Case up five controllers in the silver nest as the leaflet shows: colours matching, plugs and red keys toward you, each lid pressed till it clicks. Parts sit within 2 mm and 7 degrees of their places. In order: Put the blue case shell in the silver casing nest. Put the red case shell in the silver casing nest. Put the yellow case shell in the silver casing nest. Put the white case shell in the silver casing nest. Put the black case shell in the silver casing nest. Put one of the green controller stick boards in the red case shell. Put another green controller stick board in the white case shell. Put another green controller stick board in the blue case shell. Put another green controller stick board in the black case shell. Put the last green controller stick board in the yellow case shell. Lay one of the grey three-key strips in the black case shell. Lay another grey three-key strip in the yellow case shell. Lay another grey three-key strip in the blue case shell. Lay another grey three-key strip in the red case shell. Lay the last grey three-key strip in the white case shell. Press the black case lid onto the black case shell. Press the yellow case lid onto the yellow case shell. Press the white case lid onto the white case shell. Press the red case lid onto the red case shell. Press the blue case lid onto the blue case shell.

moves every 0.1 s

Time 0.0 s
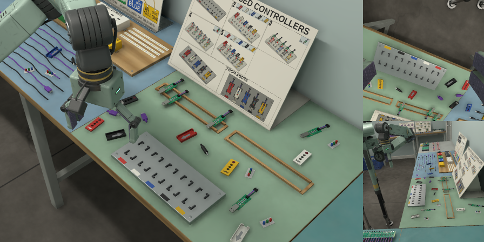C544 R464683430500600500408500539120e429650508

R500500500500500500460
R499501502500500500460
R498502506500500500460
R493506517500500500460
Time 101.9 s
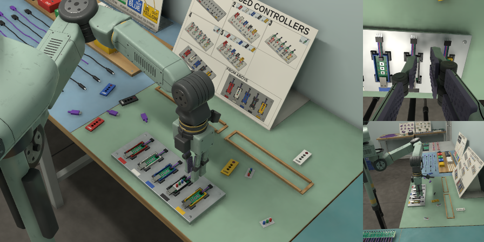C544 R512737452502600498574498433018e443670514

R554500515501487501500
R557502516501486501500
R556505515501486500500
R551510514501487500500
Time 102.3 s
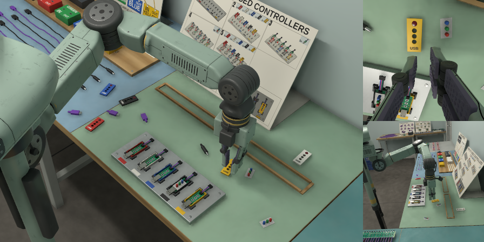C544 R536739458500600499586500449018e458671507

R542513512501490500500
R528512508501493499500
R516508504
R506504501500499499500
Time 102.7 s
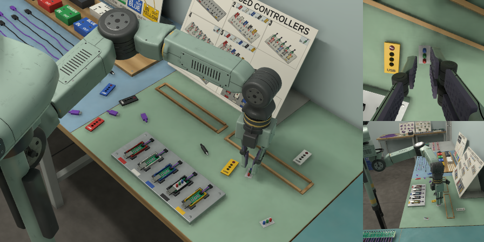C544 R546743461499600500590501456018e466675502

hold
R500500500
hold
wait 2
R500502500
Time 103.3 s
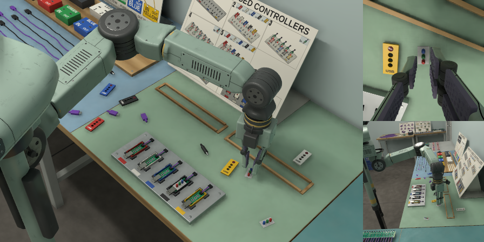C544 R546743461500600500590500457018e466675502

R500505500
R499509500
R499512499e500509502
R500511500
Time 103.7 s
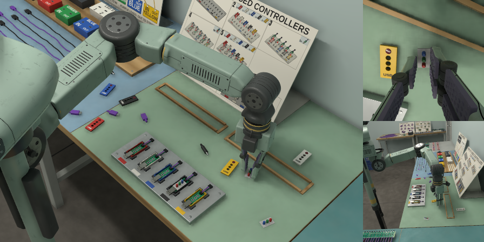C544 R546747461500600500590500457018e467677503

R500508500500500500482
hold
hold
R500500500
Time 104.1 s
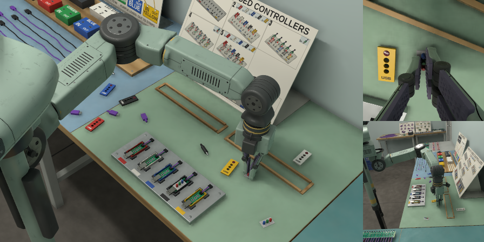C544 R546748461500600500590500457006e467678503

hold
hold
hold
hold
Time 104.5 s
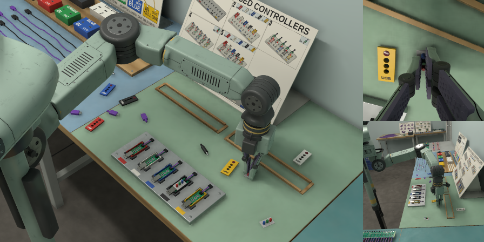C544 R546748461500600500590500457005e467678503

R500499500
R500494500
R500486500
R497477498500501500500
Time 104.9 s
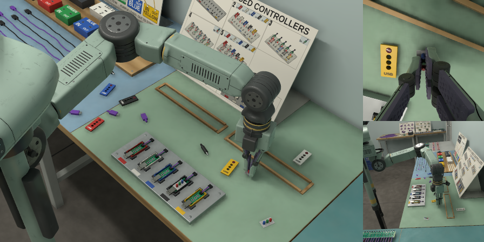C544 R546746461500600500590500457005e466677503

R491472494500503500500
R476479485500507500500
R462492476500511500500
R450500468500515500500
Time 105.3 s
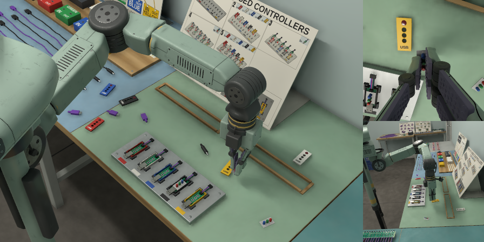C544 R534737453501600500584499446005e461671505

R445502464500517501500
R446504466500516501500
R454506471500513501500
R470506481499509501500e495504504
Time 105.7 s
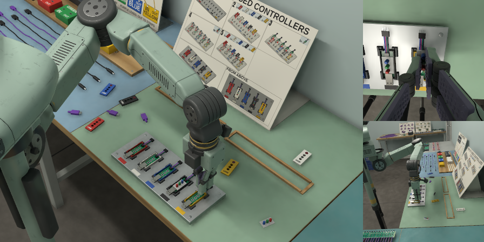C544 R515739441501600501572500431005e455669508

R484504489499505501500e499506502
R494502496
hold
hold
hold
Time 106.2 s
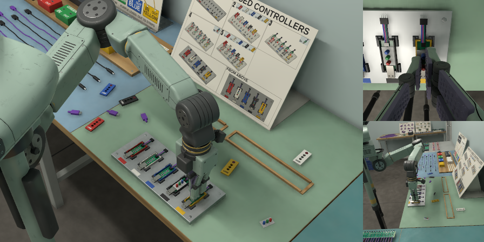C544 R511740439500600500569500427005e454670509

hold
hold
hold
R501500500
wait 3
R500501500498501502500
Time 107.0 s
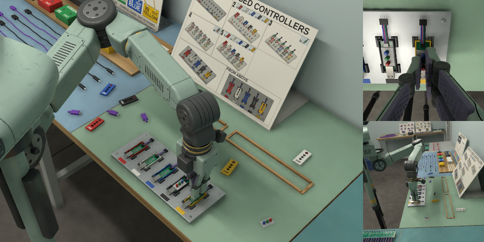C544 R511740439500600500569500427005e455670509

R499503500497501504500
R499507500495501505500
R499509500495501505500
R500508501
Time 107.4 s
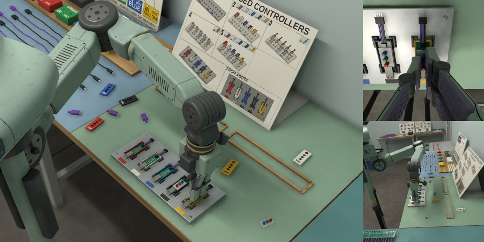C544 R511742439494600494568500426005e455675510

R500505501499500502500
hold
R501500500500500500500
R501501500502500497500
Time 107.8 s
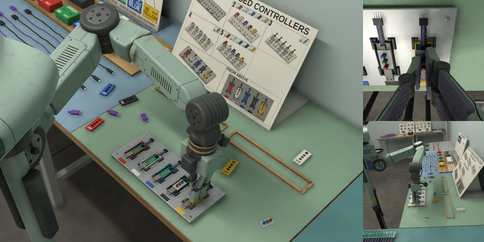C544 R511744439492599493568500426005e455676510

R500501500504500495500
R499501499505500495500
R498501499504500495500
R499501499503500497500
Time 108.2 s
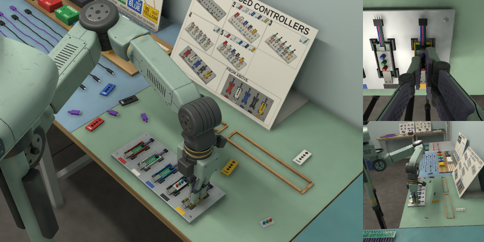C544 R511744438499600499568500426005e455673509

R500501500501500499510
R500500500500500500506
hold
hold
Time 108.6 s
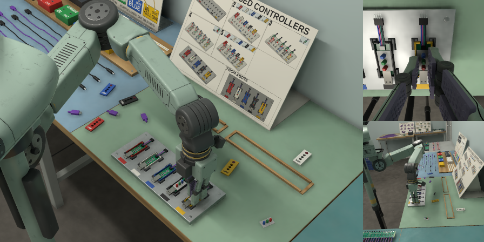C544 R511744438500600500568500426012e455672509

hold
hold
R500496500
R501491500
R504485499500501500500
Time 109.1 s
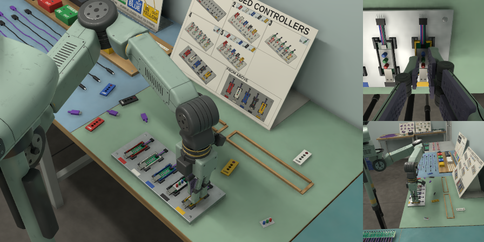C544 R511743438500600500568500426012e455671509

R508483497500502500506
R520488493500504500500
R533495488500506500500
R544499484500508501500
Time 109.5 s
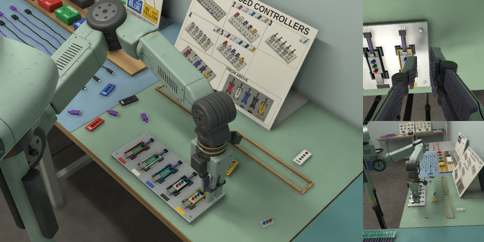C544 R521737435500600500562500422018e461670505

R551500481500510500500
R553502480500511499500
R552505481500511499500
R547510483501510499500
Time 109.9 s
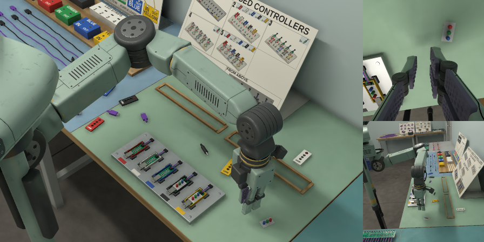C544 R543739427499600500550500413018e477673492

R540514486501508499500
R527512491500505499500
R514507496
R506503499500501498500
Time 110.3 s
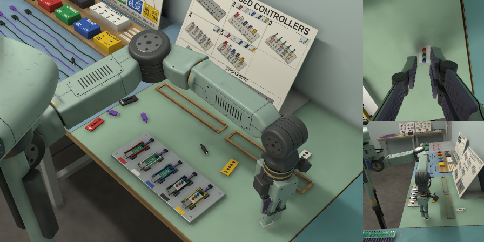C544 R552743423499600500544501410018e486677483

hold
hold
hold
R500502500
R500505499
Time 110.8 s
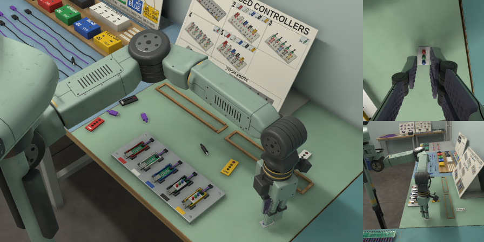C544 R553743423500600500544500410018e486677484

R499510499
R499513500
R500511500
R500507500500500500482
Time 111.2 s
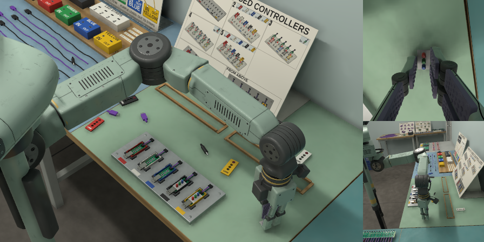C544 R553748423500600500544500410018e486679484

hold
hold
hold
hold
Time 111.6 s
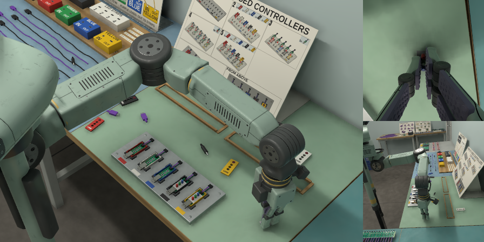C544 R553748423500600500544500410005e486679484

hold
hold
hold
R500499500
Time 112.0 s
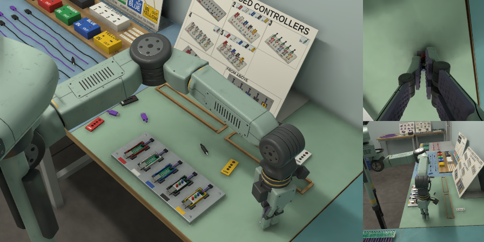C544 R553748423500600500544500410005e486679484

R500494500
R500486500
R498476501500503500500
R495472503500507500500
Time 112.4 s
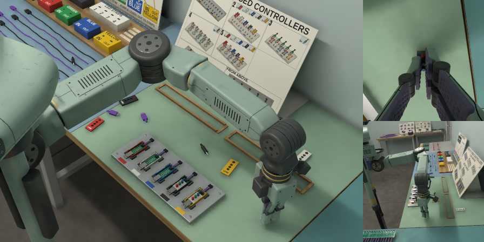C544 R553744423500600500543500410005e485677484

R488480507500517501500e490495511
R480491512500527501500
R473499516500535501500
R469500518500541500500
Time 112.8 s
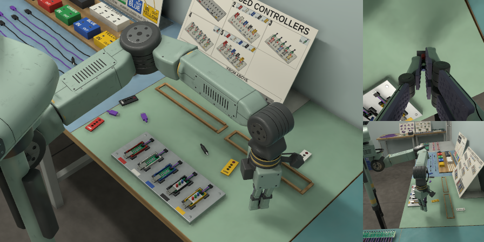C544 R546737427500600500515500401005e480675491

R468500519500544500500
R468500519500544501500
R467501519500544502500
R468501519500543501500
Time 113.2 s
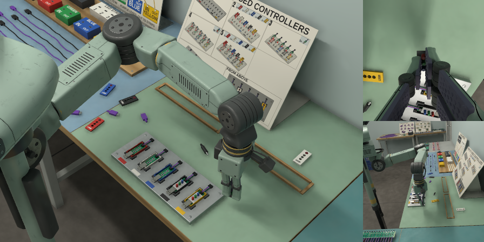C544 R531737436501600500446501416005e468677502

R467500519500544501500
R467500519500544501500
R468500519500544501500e470511519
R468500519500544501500e469513518
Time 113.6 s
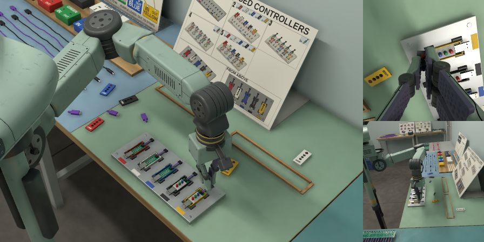C544 R517737444501600500406501466005e455681511

R468500519500544501500
R468501519500544501500
R467502519501544501500
R468502518500543500500
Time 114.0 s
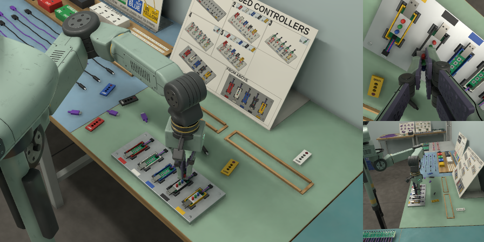C544 R503738452500600500404500529005e440685517

R472504517500539500500
R476506515500534501500
R484505509501523501500
R491503504500512501500
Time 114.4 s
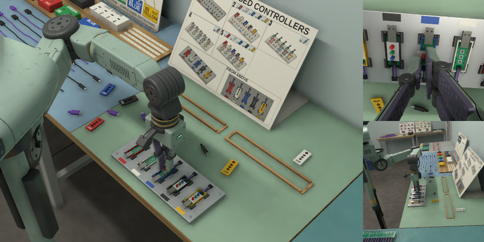C544 R494739458500600500427501568005e428690520

R496502502500505501500
R499501501
hold
hold
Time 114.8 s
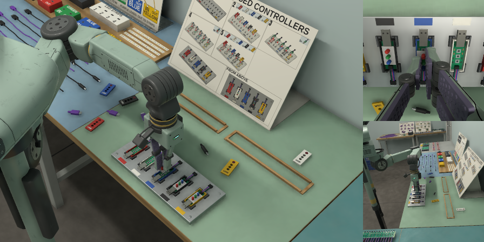C544 R492740459500600500432500573005e427690520

R500501500499500501500
R500503500497500503500
R500507500495500505500
R501509500495501505500
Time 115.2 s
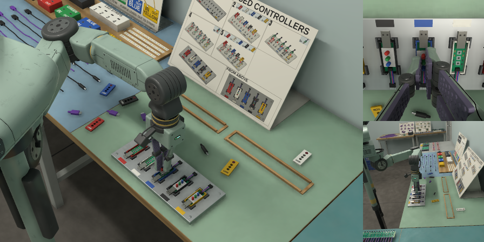C544 R492741459496600496432500573005e428692520

R500507500497501503500
R500505500
R501502501
R501501501
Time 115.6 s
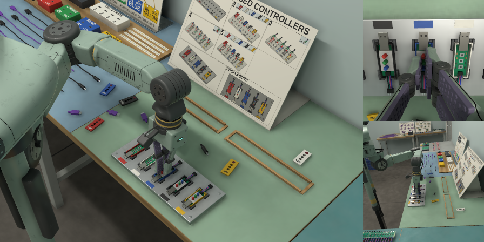C544 R492744459493600493432500574005e428694520

R500501500502500498500
R499501499504500496500
R499501499505500495500
R499501499504500495500
